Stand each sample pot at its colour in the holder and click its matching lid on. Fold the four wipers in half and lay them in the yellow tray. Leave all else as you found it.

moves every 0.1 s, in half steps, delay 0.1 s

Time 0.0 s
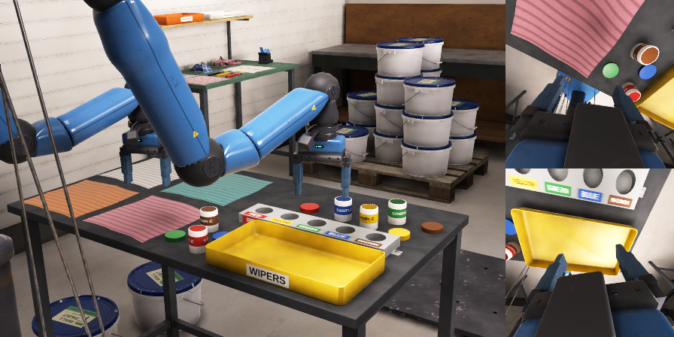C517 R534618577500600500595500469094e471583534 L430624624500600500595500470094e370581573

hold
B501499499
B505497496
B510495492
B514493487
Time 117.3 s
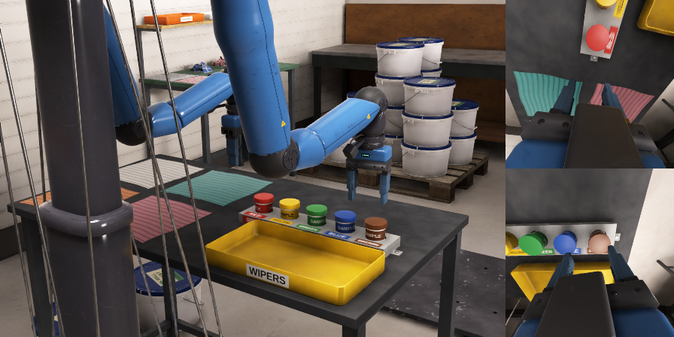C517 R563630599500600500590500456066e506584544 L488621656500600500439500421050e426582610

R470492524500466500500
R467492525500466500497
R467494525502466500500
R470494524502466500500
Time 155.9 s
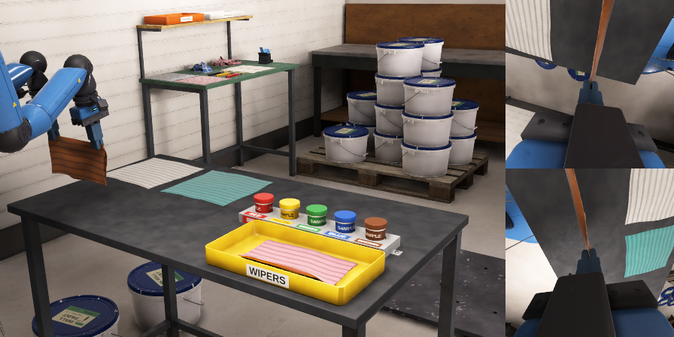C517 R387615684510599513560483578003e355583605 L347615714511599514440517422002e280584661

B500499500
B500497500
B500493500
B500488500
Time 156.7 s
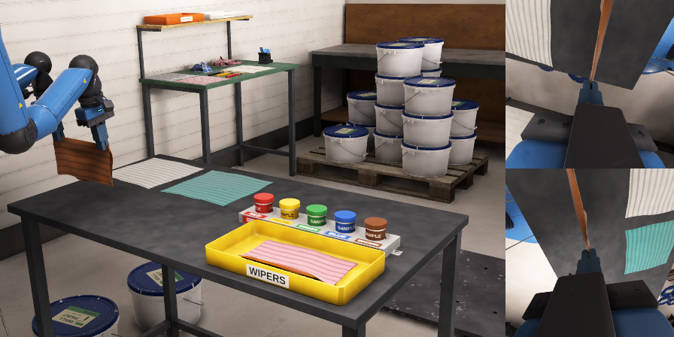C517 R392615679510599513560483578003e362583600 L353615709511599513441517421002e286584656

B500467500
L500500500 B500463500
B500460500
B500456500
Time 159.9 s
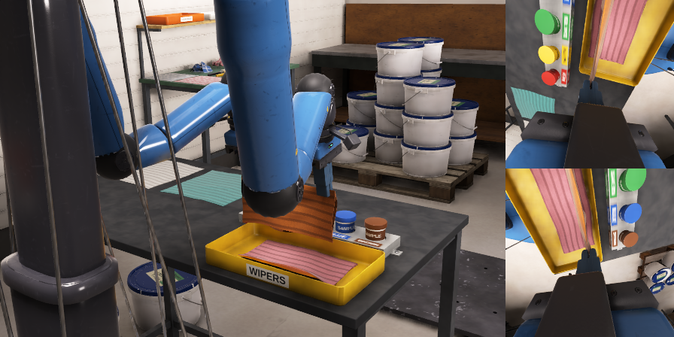C517 R535615571511598514560483578003e505583491 L495615601510599514440517422002e429584548

B500482500
B500486500
B500490500
B500494500
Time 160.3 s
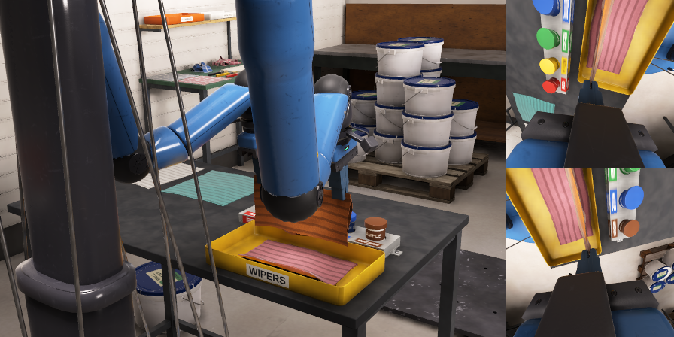C517 R543615565511598514560483578003e511583486 L503615595510599514440517422002e436584543

hold
hold
hold
R500502502 L500502502
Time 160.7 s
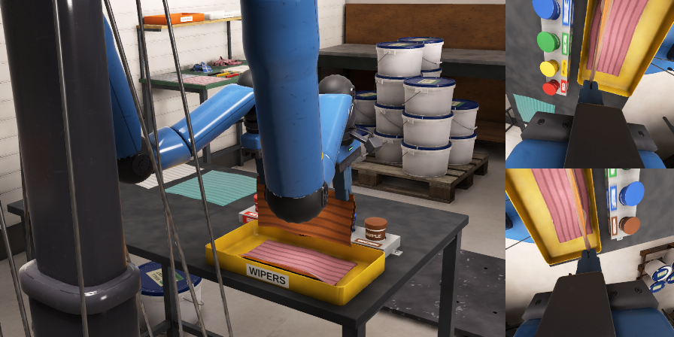C517 R544615564511598514560483578003e512583485 L504615594510599514440517422002e437584542

R503508503 L503508503
R507514506502500499500 L506514508502500499500
R510520511 L508518510
R509524513502500499500 L509524513502500499500
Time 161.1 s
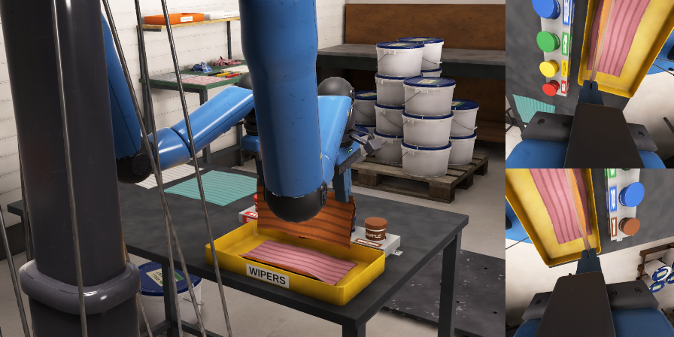C517 R544617565511598514560482578003e512583485 L505617595511598514441518422002e437583542

R509526514 L511526515502500499500
R509528514502500499500 L508528516502500499500
R509528514505500497500 L509528514503500497500
R506530508505500497500 L506530508505500497500
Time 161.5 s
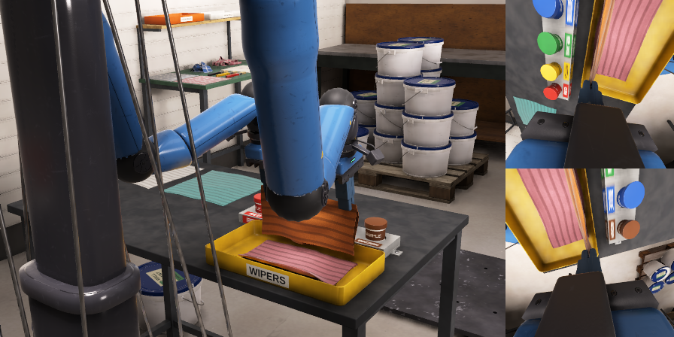C517 R546623568512598515559481578003e513583486 L507623598512598515441519422002e438583543

R502530500505500495500 L502532500507500496500
R497528495508500494500 L497530495508500494500
R492526490508500494500 L492526490508500494500
R487522485510500492500 L487522485510500492500
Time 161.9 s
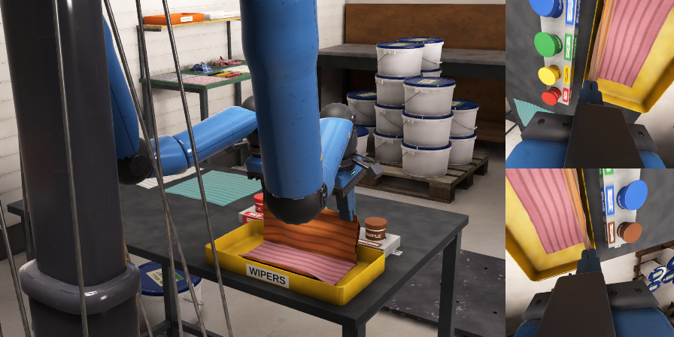C517 R547630569515597519559476577003e512584483 L508630599515597520442525423002e435584541

R486520482513500491500 L484518482513500491500
R486518480513500491500 L484518480513500491500
R486518480512500493500 L486518480512500493500
R486520480510500492500 L486520482510502492500
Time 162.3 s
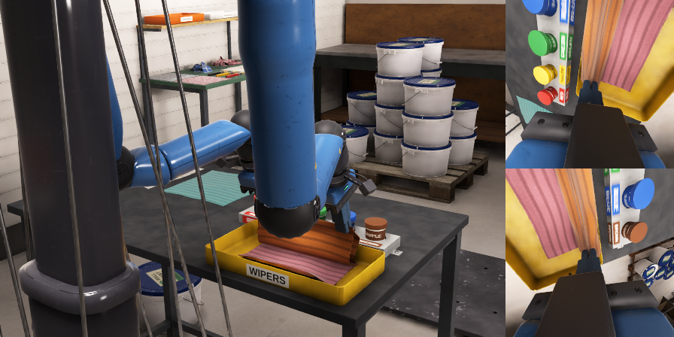C517 R544635566521594527557466575003e508586474 L505635595521594527443534425002e427586534

R486522480508500492500 L486520482508500492500
R486520482510500492500 L486520482510500492500
R486520482510500494500 L486520482510500494500
R486520482510500494500 L486520482508500494500
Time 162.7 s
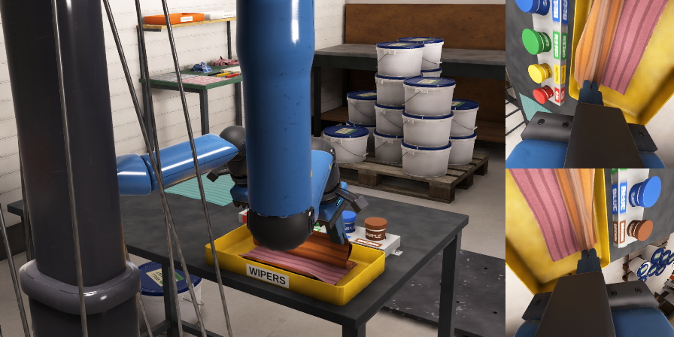C517 R542639562526591533555458572003e505586464 L502639592525591533445542428002e419586528

R486520482510500492500 L486520482510500492500
R486522480508500492500 L486520480510500492500
R486522480508500494500 L486520482510500494500
R486520482510500494500 L486522482508500494500
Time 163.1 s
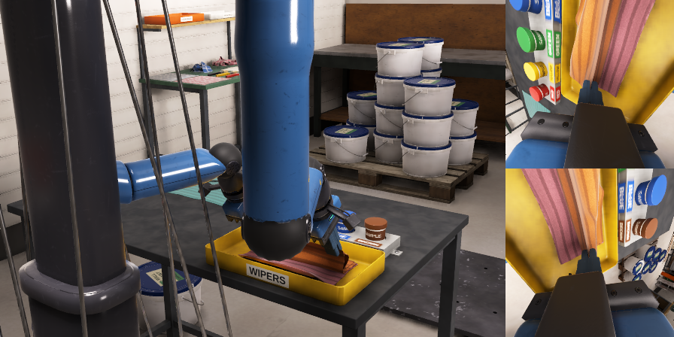C517 R539643558531587540552450569003e503586456 L499643588530587540448550431002e411586524

R486520480508500494500 L484522480508500494500
R484520480507500496500 L484520480508500494500
R486520482507500496500 L486520482505500495500
R488518483507500496500 L487518485505502495500
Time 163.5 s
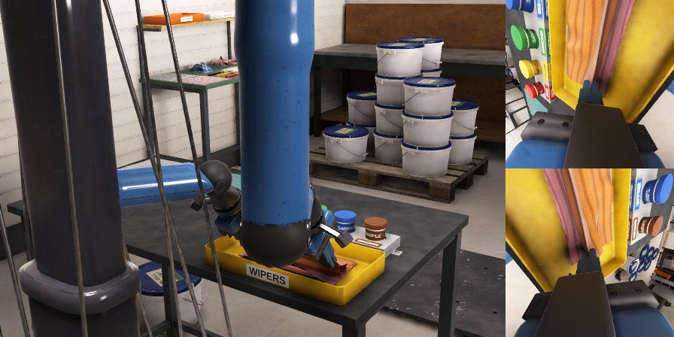C517 R535649553535582545550443565003e503585449 L495649583534582546450557435002e405585522

R489516485505500495500 L489516485505502495500
R490512489503500497500 L490512489505500497500
R495506495502500499500 L494508492
R499502498
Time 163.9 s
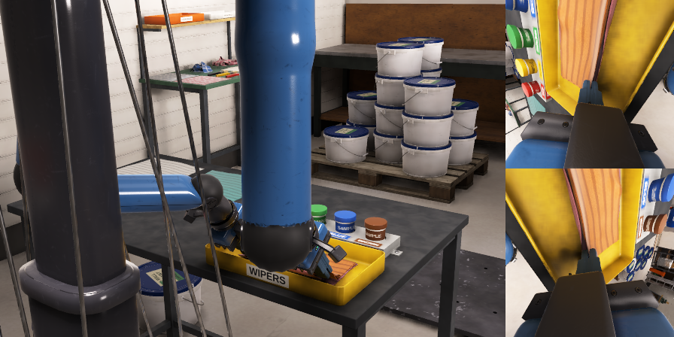C517 R532652550537579548548439563003e503584445 L493652580537579549452561437002e401584521

hold
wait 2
R500500500500500500518 L500498500500500500518
hold
L500500500
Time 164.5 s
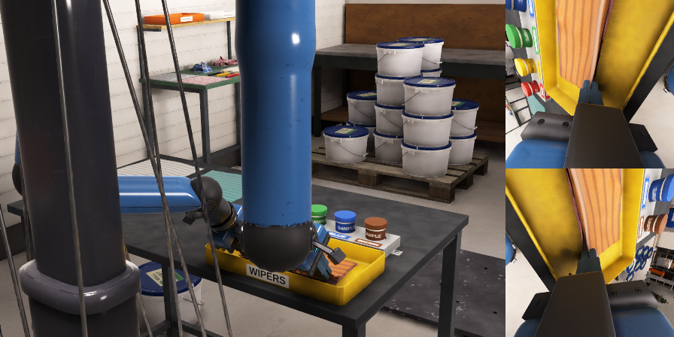C517 R532653550537579549548439563003e503584445 L493653579537579549452561437002e400584521

hold
hold
hold
hold
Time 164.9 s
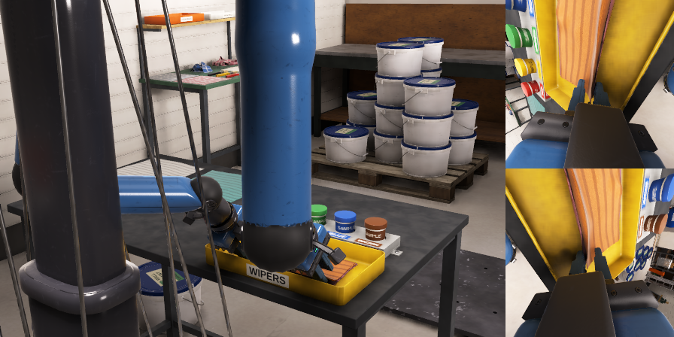C517 R532653550537579549548439563021e503584445 L493653579537579549452561437020e400584521

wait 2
R499496498 L499496498
R495492495 L497492495
R492486490 L492486492
R491478487 L489478487
R491470486 L489470485
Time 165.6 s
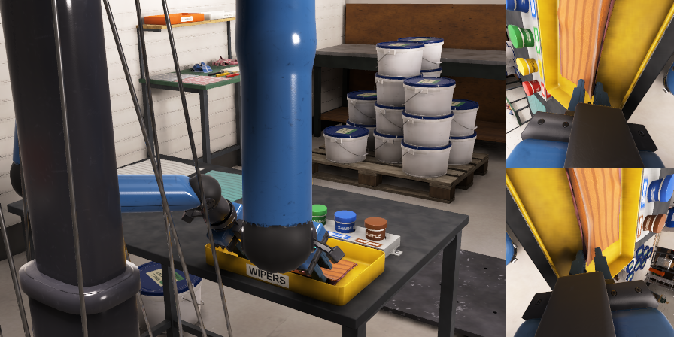C517 R531651549537579549548439563021e503584443 L492651579537579549452561437020e399583520

R491462487498500500505 L491462487500500500505
R497460495490500506500 L495460497492498506500
R503458505482500514511 L503458505482498514511
R512458517474500521500 L515458516474500521500
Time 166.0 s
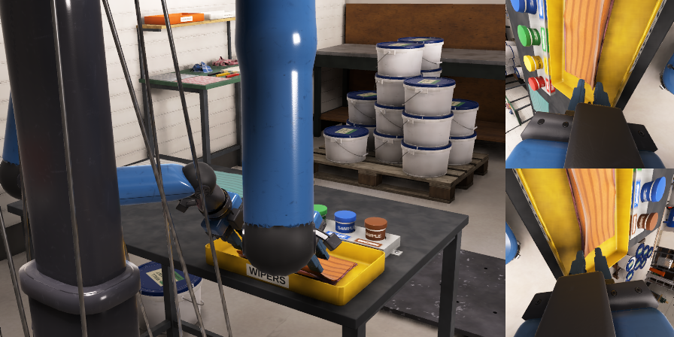C517 R530643546536581546549441565021e503583440 L490643576535581547451559436020e396583519

R519458525472500522507 L521460526470500522517
R522460530472500522500 L524460530470500522500
R523464532473500520500 L524462530472500522500
R528468538478500515500 L528468536479500518500
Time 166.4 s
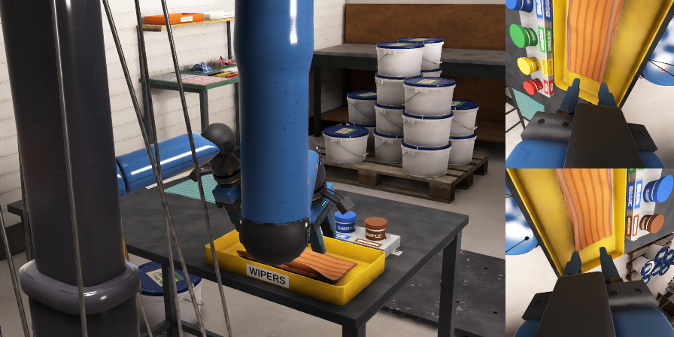C517 R533634551522593529556463574037e503586455 L493634581522593529444537426037e411586524

R533474543485500511505 L533474543485500511504
R536480546487502509500 L534482547488500507500
R538486548490502508500 L537486550492500508500
R539488551490500506500 L539488551492500508500
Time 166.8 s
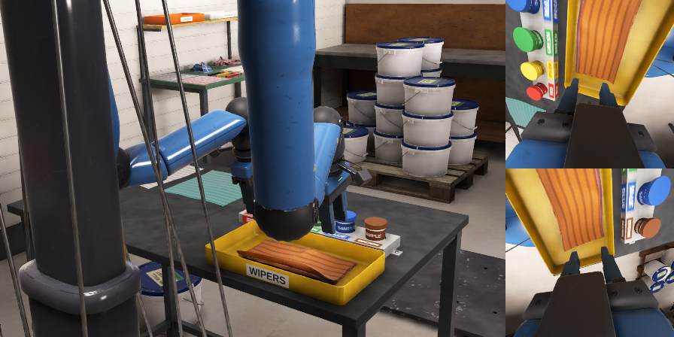C517 R540628560512598516559479578042e509585475 L500628590513598516441521422041e428586535

R538488548490500506503 L538488548492500506504
R538488548492500506500 L538488548492500506500
R538488548492500506500 L538488548492500506500
R536488548492500506500 L536488548492500506500
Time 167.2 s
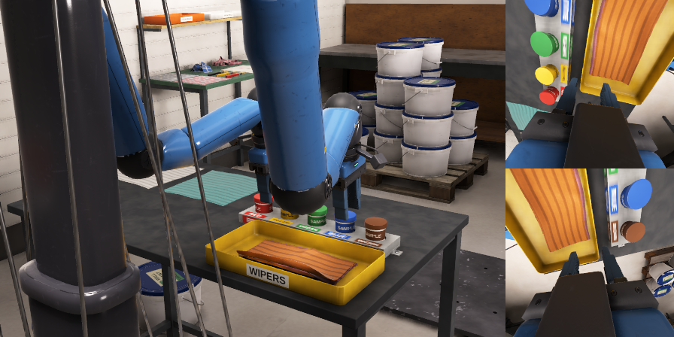C517 R547626569508599510560487579045e516581492 L508626599508599511440513421045e442581547

R534488547493500504504 L534488545492500506503
R531490540493500504500 L531488542493500504500
R528490536495500505500 L528490538493500502500
R522490530495500503500 L522492530495500503500
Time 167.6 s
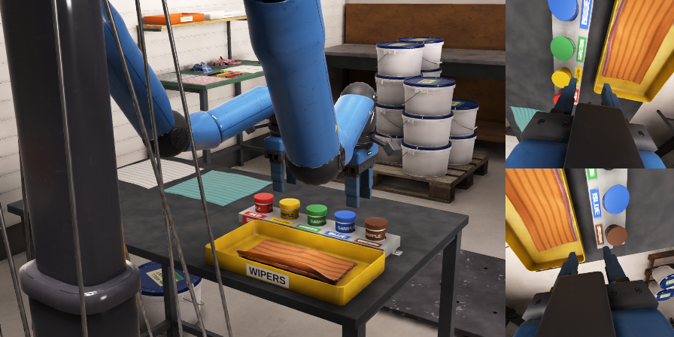C517 R556624581503600503561496579049e523573506 L517624611503600504439504421048e454574558

R517492523497500503500 L518492521497500503500
R513494515 L513494513
R508496510500500500500 L508496510500500502500
hold
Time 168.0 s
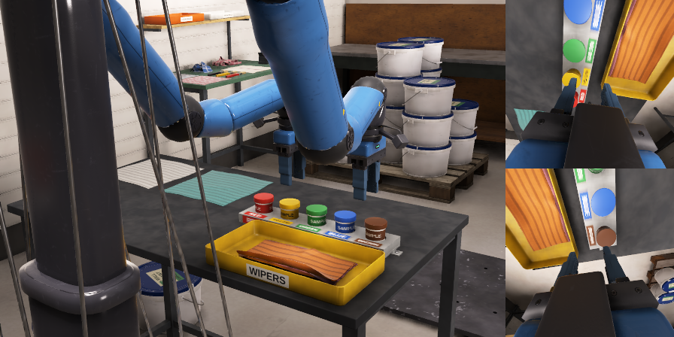C517 R560622587500600500561500580049e527568513 L521622616500600501439501421048e460569564

R500498500500500500500
hold
hold
R500500500
B501504500
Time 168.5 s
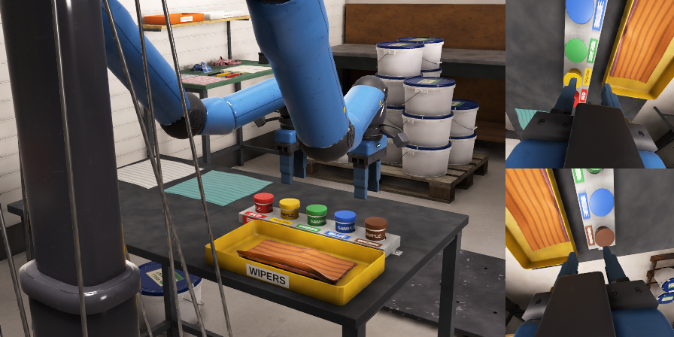C517 R561622587500600500561500580049e528567514 L521622617500600500439500421048e461568565

B504510500
B507518500
B509525500
B511533500
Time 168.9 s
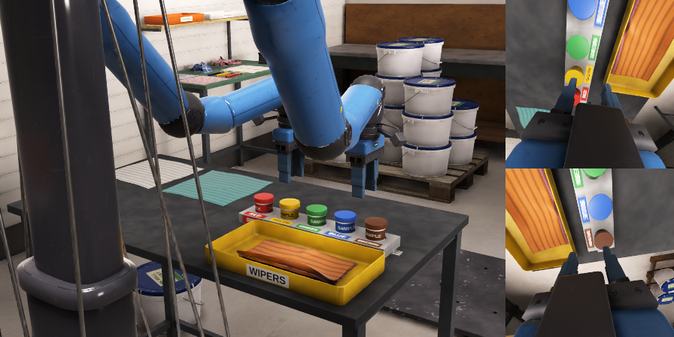C517 R560622589500600501561500580049e525567518 L520622619499600501439500421048e458568568

B514539500
B516545500
B518549499
B519554499
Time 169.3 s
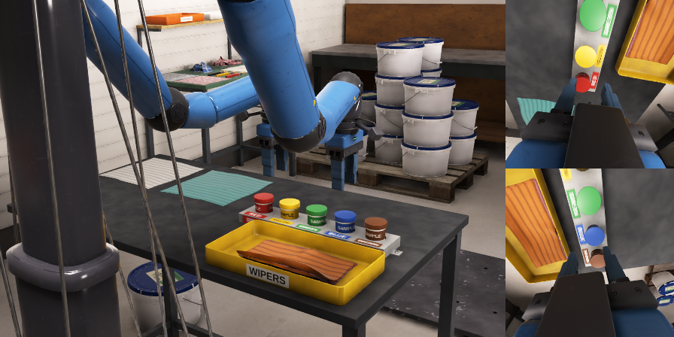C517 R550622603500600500561500580049e516567533 L511622633500600501439500421048e449568583

B520558500
B522562500
B523564499
B523565499
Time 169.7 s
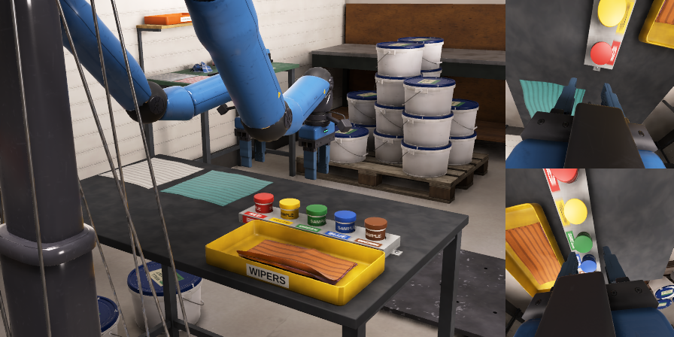C517 R534622628500600500561500579049e501567555 L495622658500600501439500421048e434568606

B523565500
B523565500
B523565500
B522562500
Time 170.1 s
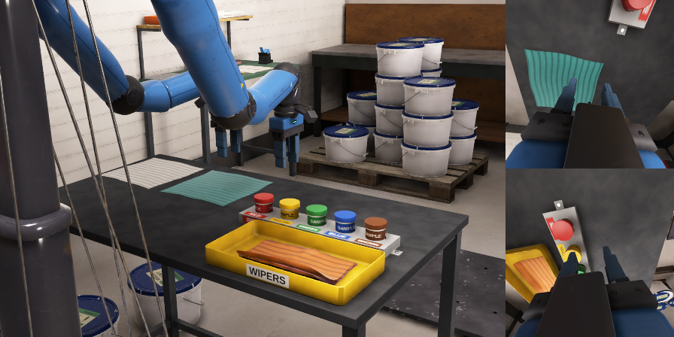C517 R517622654500600500561500579049e484567581 L478622684500600500439500421048e417568632

B521559499
B520556499
B518552500
B516546500
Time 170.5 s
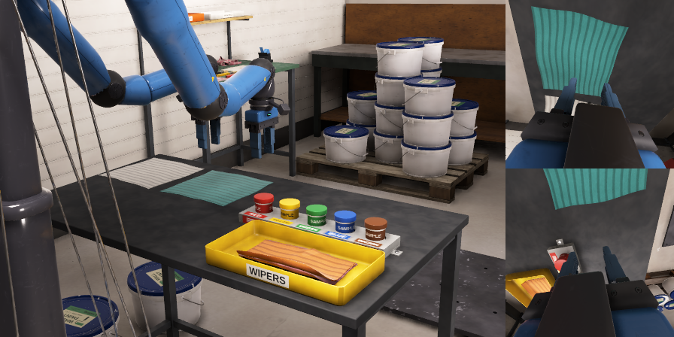C517 R502622678500600500561500579049e469567605 L463622708500600500439500421048e402568656

B514540500
L503498495500500500500 B512535500
B510528500
B508521500
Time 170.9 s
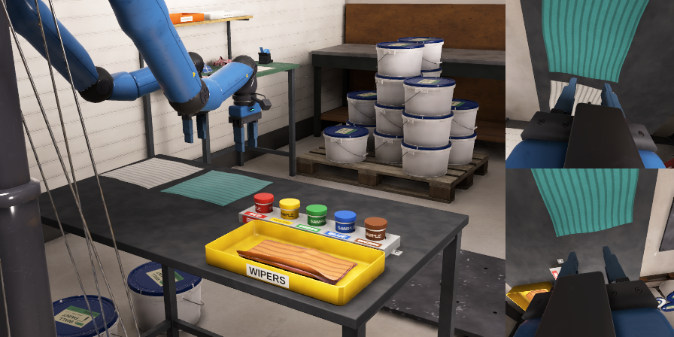C517 R491622694500600500561500579049e458567621 L452622724500600500439500421048e391568672

B505513500
B502506500
hold
L501496494
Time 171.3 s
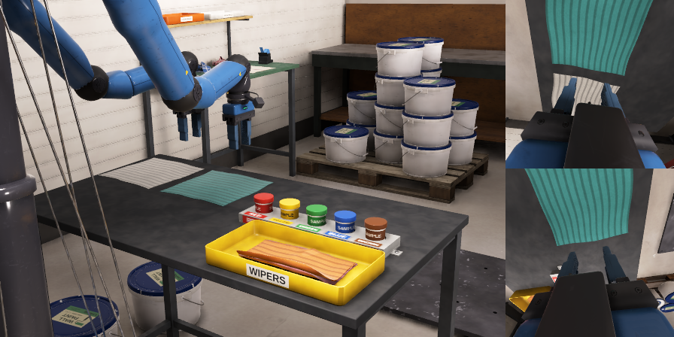C517 R488622700500600500561500579049e455567627 L448623730500600500439500421048e388568678

hold
hold
hold
hold
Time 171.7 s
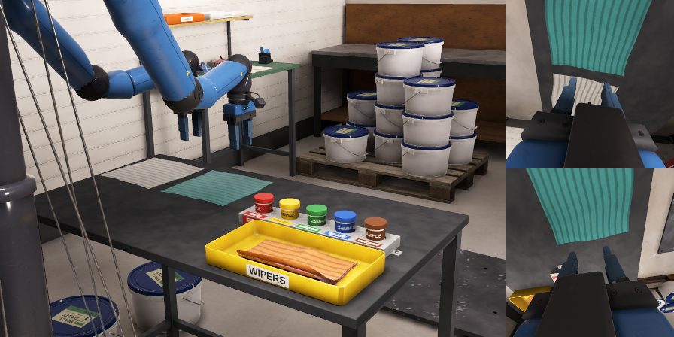C517 R488622699500600500561500579049e455567627 L449622729500600500439500421048e388568678

hold
hold
hold
R500502498 L500502498
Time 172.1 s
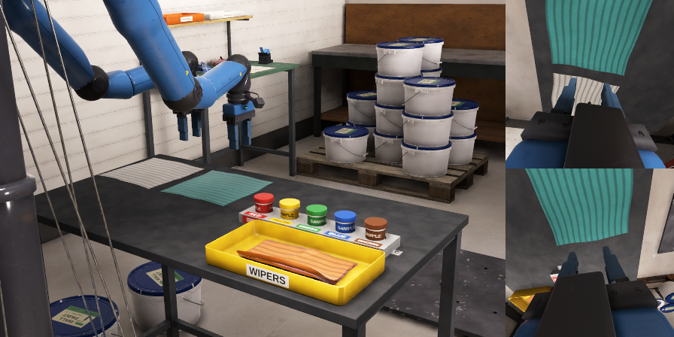C517 R488622700500600500561500579049e455567627 L448622730500600500439500421048e388568678

R500514500e500516500 L500514500e500516500
R500530502e500534500 L500530502e500534500
R500540502e500544500 L500542502e500544500
R500538500e500540500 L500538500e500540500
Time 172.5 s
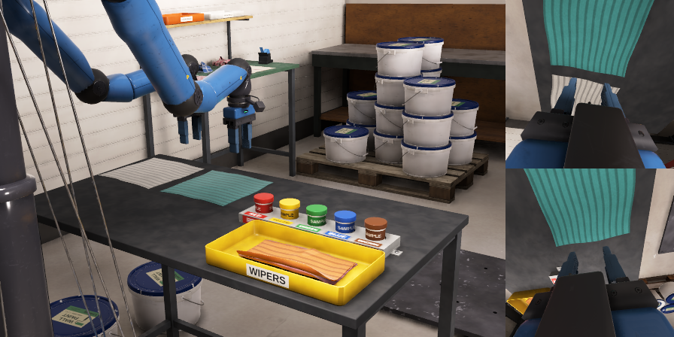C517 R488626699500600500561500579049e455571627 L448626730500600500439500421048e388571678

R500530498e500530500 L500528500e500530500
L500512498
hold
R498498500
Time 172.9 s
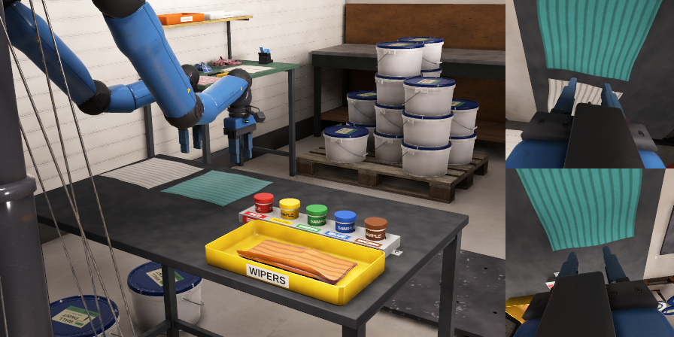C517 R488632700500600500561500579049e455577627 L448632730500600500439500421048e388578678

hold
hold
R500506500 L500506500
R502512500 L500512500
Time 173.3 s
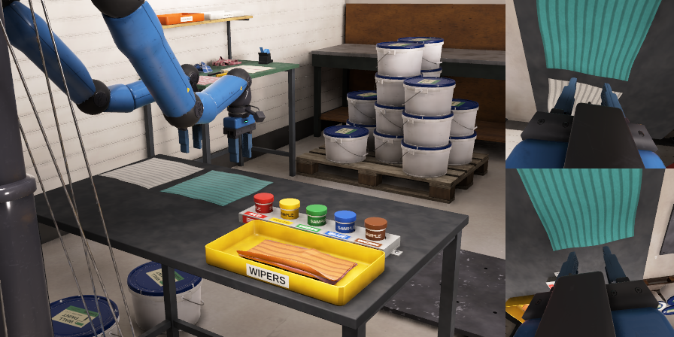C517 R488632700500600500561500579049e455577627 L448632730500600500439500421048e388578678

R502520499 L500520498
R502526499 L502526499
R502536499 L502536499
R504544499 L504544499
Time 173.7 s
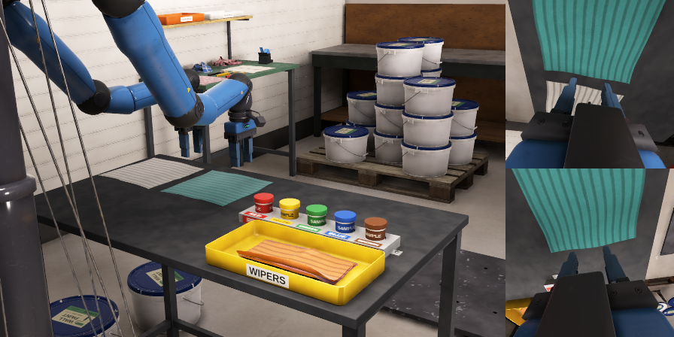C517 R488637700500600500561500579049e455577627 L449636729500600500439500421048e388578678

R504552499 L505552497500498500500
R502556499500498500500 L504554499
R502552499 L502552499
R502546500 L500546498
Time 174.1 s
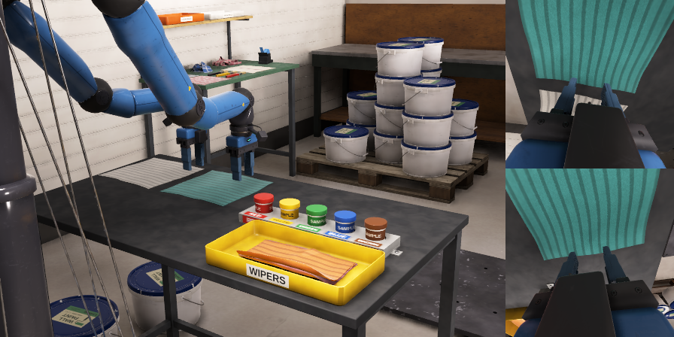C517 R489648699500600500560500580049e456576628 L450648729499600500440499420048e390576679

R500538500 L500538500
R498530500 L500530500
R500520500 L498520500
R500512500 L500512500
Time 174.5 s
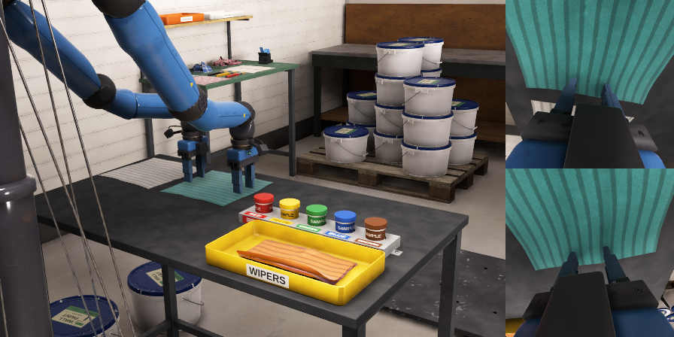C517 R489656699500600500560500580049e457573631 L450656729499600500440500420048e392574680

R500506500 L500506500
L500504500
hold
hold
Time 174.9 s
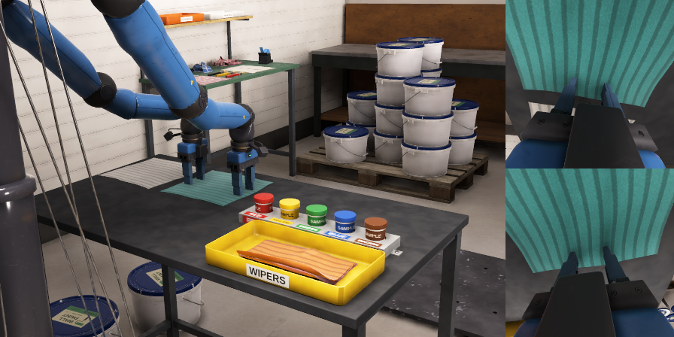C517 R489658699500600500560500580049e457572632 L450658729500600500440500420048e392573681

R500504500500500500493 L500504500500500500494
hold
R500504500500500500493
hold
